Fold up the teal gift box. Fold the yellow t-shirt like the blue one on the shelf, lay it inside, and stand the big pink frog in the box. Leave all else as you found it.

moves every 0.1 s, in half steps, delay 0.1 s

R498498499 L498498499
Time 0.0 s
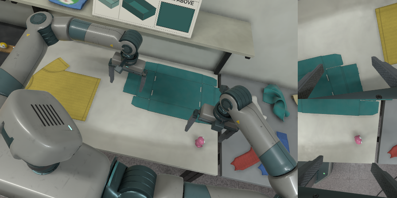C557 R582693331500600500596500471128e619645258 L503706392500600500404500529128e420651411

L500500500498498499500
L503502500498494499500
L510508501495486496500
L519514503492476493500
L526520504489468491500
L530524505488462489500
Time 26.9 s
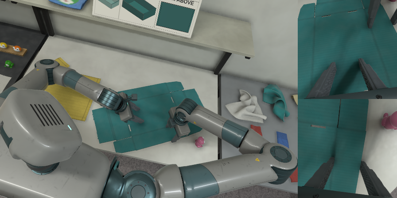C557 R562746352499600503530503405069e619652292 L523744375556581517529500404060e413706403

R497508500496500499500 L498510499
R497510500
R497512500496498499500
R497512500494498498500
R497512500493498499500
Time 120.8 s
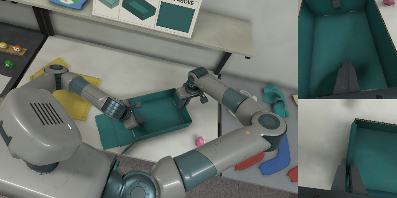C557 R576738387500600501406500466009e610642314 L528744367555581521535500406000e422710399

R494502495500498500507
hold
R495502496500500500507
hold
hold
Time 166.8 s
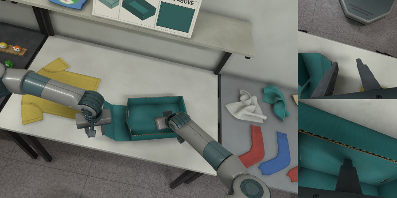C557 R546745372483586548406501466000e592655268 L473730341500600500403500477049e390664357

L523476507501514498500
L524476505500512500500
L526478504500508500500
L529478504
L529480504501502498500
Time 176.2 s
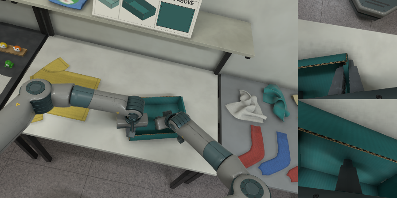C557 R546745371483586547406500466000e592655268 L511743348500600500401500488009e426671348

R503480505485502511500
R502468510480502514500
R494458519473504519500
R485460527469502523500 L497498497500500500500
R477462533465502525500
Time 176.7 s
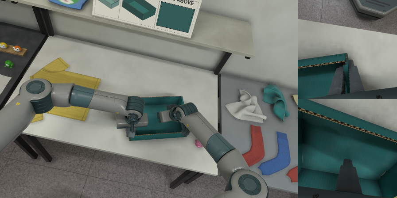C557 R546740374475590535406486468000e590654271 L511743348500600500401500488009e425670348

R475466534465502525500
R474466533465504525500
R471466530465504525500
R456462523469504523500
R440460511472502520500
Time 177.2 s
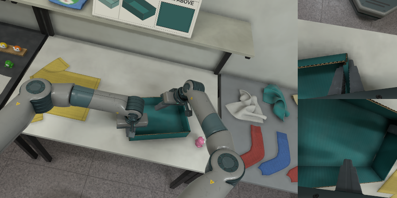C557 R541733381458590512411461477000e578656287 L511743348500600500401500488009e425670348

R426460502476502519500
R422460495477502517500
R420464494478502516500
R422466493480502514500
R423474491
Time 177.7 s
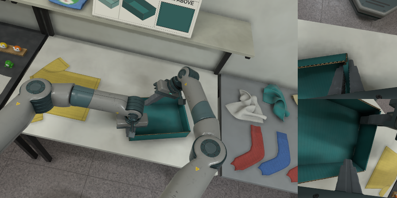C557 R526725382446584497417446487000e567657298 L511743348500600500401500488009e426670348

R424484490493500505500e480494514
R430490486e489492509
R434494488e489492509
R441498488
R451504489
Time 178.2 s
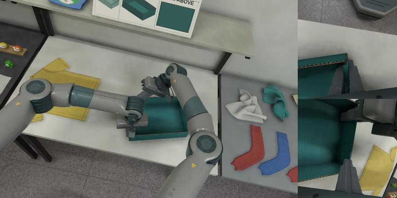C557 R511722380443582493418443490000e564655301 L511743348500600500401500488009e426670348

R464510493
R477512493
R487514497
R494512498
R498510499 L498500499
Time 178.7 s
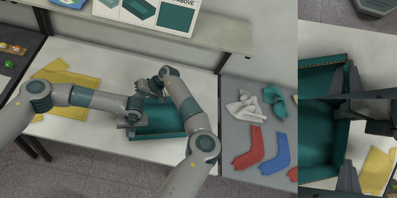C557 R505725379443582493419443490000e563656301 L511743348500600500401500488009e426670348

R498508499
R498506499 L498502499
R497508497
R498510499
R498512499 L498504499
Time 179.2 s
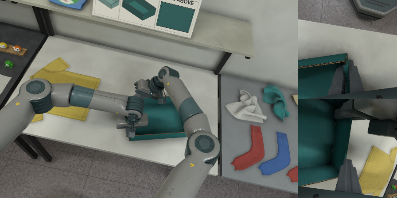C557 R505726379443582493419443490000e563657301 L511744348500600500401500488009e426670348

L498504499
L498504499500500500507
hold
hold
hold
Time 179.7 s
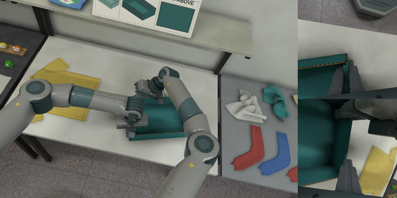C557 R505726379443582493419442490000e563658301 L511744348500600500401500488009e426671348

hold
hold
L498502499500500500523
L498500499
hold
hold
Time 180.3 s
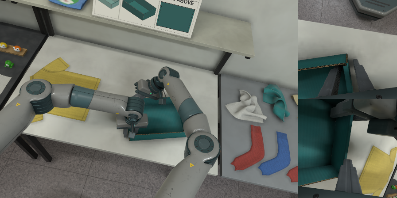C557 R505726379443582493419442490000e563658301 L511744347500600500401500488032e426671348

R497508497 L497494500
R497504497 L497494500
R498498499 L497492500
R498492499
R498486499 L498492499
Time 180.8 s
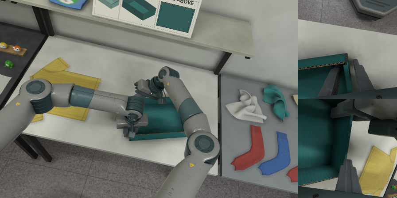C557 R505726379443582493419443490000e563657301 L511743348500600500401500488032e426670348

R497478497 L498490499
R497474497 L498488499
R497476497 L497488497
R497484497
hold
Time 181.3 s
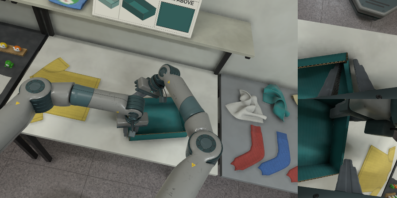C557 R505723379443582493419443490000e563655301 L511742348500600500401500488032e426669348

L498498499
R498498499
hold
R498498499500500500540 L498496499500500500510
R498498499 L498488499
R500498500 L497478497
R503496500 L497458497
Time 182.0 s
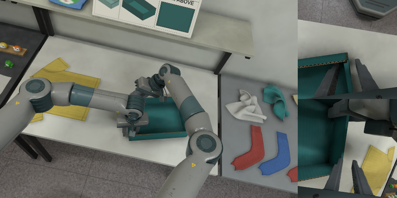C557 R506722379443582493419443490039e563655301 L511741348500600500401500488042e426669348

R503496500 L497440497
R503496500 L498426499
R503496500 L495424496
R504496501 L483430496
R504496501 L466436494
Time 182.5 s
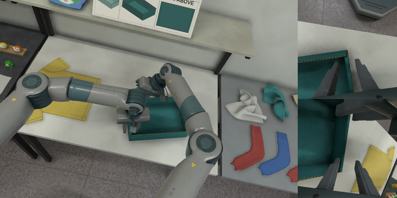C557 R507722379443582493419443490040e563655301 L511729347500600500401500488042e426662349

R504496501 L436450494
R503496500 L412464495500496500500
R503496500 L406480498500482500500
R503496500 L415488506500468500500
R504496501 L429494512499456502500
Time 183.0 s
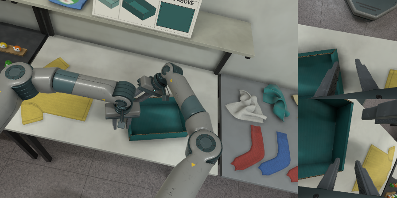C557 R508721380443582493419443490040e563655301 L498720347500600501401500485042e413656353

R506496502500502497500 L439498516499452502500
R503496503501506493500 L443498517499452502500
R500494503501508490500 L444500515500452500500
R496494502503508487500 L443498517498452499500
R494496500503510487500 L447500518498450499500
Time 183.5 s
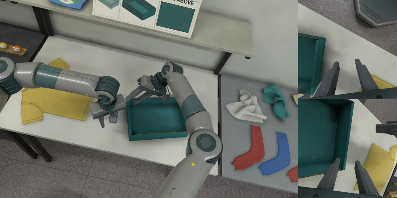C557 R509721381445584495417445492040e563653301 L485719350500600500412500453042e400656356

R492496501503510484500 L451500526498452496500
R490498499502512486500 L458504535500452494500
R489496501503510484500 L463504545499452489500
R487498502503510484500 L469506550499454486500
R489498501503510484500 L470508553499454486500
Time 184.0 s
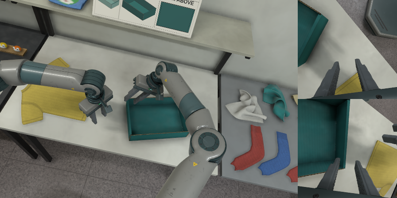C557 R508721381454589500411454497040e563648300 L475720356504600500435502424042e388658358

R489498501500512484500 L471508554499454486500
R490498499502512486500 L471508554499454486500
R490496499503512484500 L473506556500454484500
R490496499503510484500 L473508556500454484500
R489496501503510484500 L473508556500452484500
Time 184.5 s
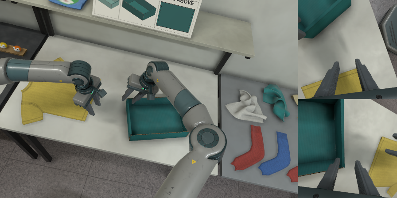C557 R506721382465594505406465504040e561642300 L469722368514599502465507407042e375661357

R489498501500510484500 L473508556500452484500
R489498501500510484500 L473506556500454484500
R490498499503510484500 L473508556500454484500
R490496499503510484500 L471508554499454486500
R490498499503512484500 L472508553499454486500
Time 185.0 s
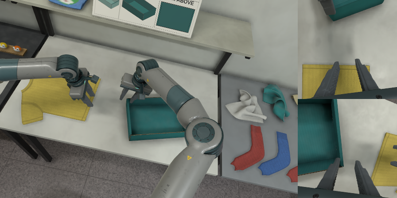C557 R503720382477597508404476511040e557636302 L463724381523597508500509400042e365665356

R490496502502512486500 L472506553499454486500
R490500499502512486500 L474508554502454486500
R489498501502510486500 L473506556502454486500
R490498499503510484500 L473506556502454486500
R490498499502510483500 L474506554500454484500
